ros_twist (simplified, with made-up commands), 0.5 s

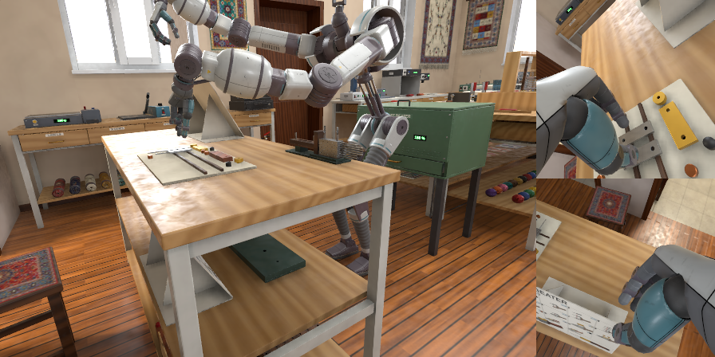R 854 -383 1299, -51 19 -84, 86 11 -50, 30, tips 21 33 153, 30 83 154, 6 83 154. L 946 178 904, 14 2 -99, -19 98 0, 16, tips 21 -32 153, 23 -84 154, 9 -54 93. Camera 1108 1272 1034, -39 -88 -29, -91 42 -4

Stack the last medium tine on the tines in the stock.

right_twist: {linear: {x: 0.000, y: 0.000, z: 0.000}, angular: {x: 0.00, y: 0.00, z: 0.00}}
right_gripper: {position: 0.029}
right_thumb: {thumb_x: 0.000, thumb_y: 0.000, thumb_z: 0.000}
right_index: {index_x: 0.000, index_y: 0.000, index_z: 0.000}
right_middle: {middle_x: 0.000, middle_y: 0.000, middle_z: 0.000}
left_twist: {linear: {x: 0.036, y: -0.037, z: -0.015}, angular: {x: 0.01, y: -0.02, z: -0.16}}
left_gripper: {position: 0.016}
left_thumb: {thumb_x: 0.000, thumb_y: 0.000, thumb_z: 0.000}
left_index: {index_x: 0.000, index_y: 0.000, index_z: 0.000}
left_middle: {middle_x: 0.000, middle_y: 0.000, middle_z: 0.000}
